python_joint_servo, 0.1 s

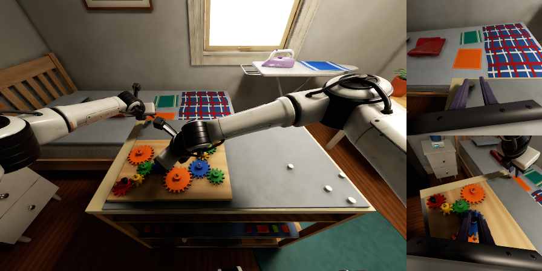R joints 95 15 -107 105 -122 45 54, 482 114 78, 39 51 -77, 79 -61 0, 19. L joints 87 20 -107 47 -112 39 48, 796 223 59, 70 3 -72, 4 -100 0, 33. Torso joints 318. Base. Camera 152 -9 491, 73 -8 -68, -10 -99 0
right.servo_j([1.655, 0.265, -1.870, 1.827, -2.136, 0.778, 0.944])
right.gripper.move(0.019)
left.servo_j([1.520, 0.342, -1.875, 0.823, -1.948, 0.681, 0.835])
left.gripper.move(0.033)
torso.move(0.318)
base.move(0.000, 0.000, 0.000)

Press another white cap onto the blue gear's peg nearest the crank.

right.servo_j([1.659, 0.266, -1.867, 1.826, -2.124, 0.777, 0.938])
right.gripper.move(0.000)
left.servo_j([1.521, 0.343, -1.876, 0.825, -1.949, 0.681, 0.837])
